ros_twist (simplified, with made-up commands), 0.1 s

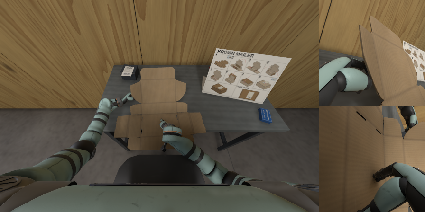R 341 -52 817, 20 -39 -90, 78 62 -10, 81, tips 13 -10 103, 15 89 104, 4 89 105. L 517 126 869, -16 -94 -30, -95 22 -21, 0, tips 27 -66 79, 24 -89 104, 5 -34 54. Base. Head 0 53. Camera 96 1 1425, 56 0 -83, 0 -100 0

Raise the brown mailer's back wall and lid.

right_twist: {linear: {x: 0.000, y: 0.000, z: 0.000}, angular: {x: -0.34, y: -0.34, z: 0.08}}
right_gripper: {position: 0.081}
right_thumb: {thumb_x: 0.000, thumb_y: 0.000, thumb_z: 0.000}
right_index: {index_x: 0.000, index_y: 0.000, index_z: 0.000}
right_middle: {middle_x: 0.000, middle_y: 0.000, middle_z: 0.000}
left_twist: {linear: {x: -0.093, y: 0.019, z: 0.075}, angular: {x: 0.23, y: -0.04, z: -0.64}}
left_gripper: {position: 0.000}
left_thumb: {thumb_x: 0.000, thumb_y: 0.000, thumb_z: 0.000}
left_index: {index_x: 0.000, index_y: 0.000, index_z: 0.000}
left_middle: {middle_x: 0.000, middle_y: 0.000, middle_z: 0.000}
cmd_vel: {linear: {x: 0.000, y: 0.000}, angular: {z: 0.00}}
head: {pan: 0.00, tilt: 0.00}
